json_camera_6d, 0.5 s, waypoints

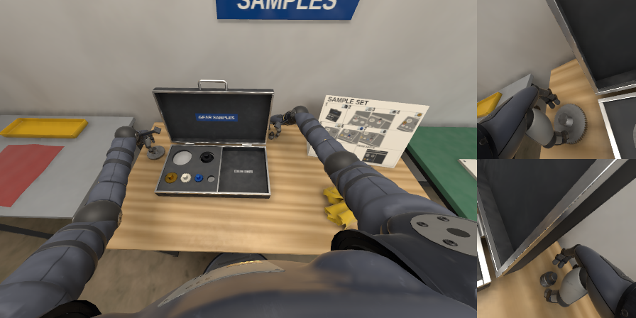R 189 -150 889, -2 56 83, -55 -70 45, 52, tips 15 13 124, 24 80 126, 7 80 125, -10 40 66, -21 39 60. L -443 -65 812, -1 55 83, 37 78 -51, 55, tips 14 -12 124, 24 -82 125, 7 -82 125, -10 -40 66, -21 -39 59. Base. Head -13 54. Camera 682, 0 -58 -81
{"right": {"position": [0.189, -0.150, 0.889], "rotation": [-0.832, 0.451, -0.322, -0.554, -0.699, 0.453], "gripper": 0.052, "thumb": [0.015, 0.013, 0.124], "index": [0.024, 0.080, 0.126], "middle": [0.007, 0.080, 0.125], "ring": [-0.010, 0.040, 0.066], "little": [-0.021, 0.039, 0.060]}, "left": {"position": [-0.443, -0.065, 0.812], "rotation": [0.930, -0.299, 0.212, 0.367, 0.779, -0.508], "gripper": 0.055, "thumb": [0.014, -0.012, 0.124], "index": [0.024, -0.082, 0.125], "middle": [0.007, -0.082, 0.125], "ring": [-0.010, -0.040, 0.066], "little": [-0.021, -0.039, 0.059]}, "base": [0.000, 0.000, 0.000], "head": [-0.219, 0.950]}

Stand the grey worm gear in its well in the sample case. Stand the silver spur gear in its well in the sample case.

{"right": {"position": [0.189, -0.142, 0.901], "rotation": [-0.832, 0.452, -0.321, -0.554, -0.699, 0.453], "gripper": 0.051, "thumb": [0.015, 0.013, 0.124], "index": [0.024, 0.079, 0.126], "middle": [0.007, 0.080, 0.125], "ring": [-0.010, 0.040, 0.065], "little": [-0.022, 0.039, 0.059]}, "left": {"position": [-0.443, -0.064, 0.812], "rotation": [0.930, -0.299, 0.212, 0.367, 0.779, -0.509], "gripper": 0.055, "thumb": [0.015, -0.012, 0.125], "index": [0.024, -0.081, 0.126], "middle": [0.007, -0.082, 0.125], "ring": [-0.010, -0.040, 0.066], "little": [-0.021, -0.039, 0.059]}, "base": [0.000, 0.000, 0.001], "head": [-0.218, 0.951]}
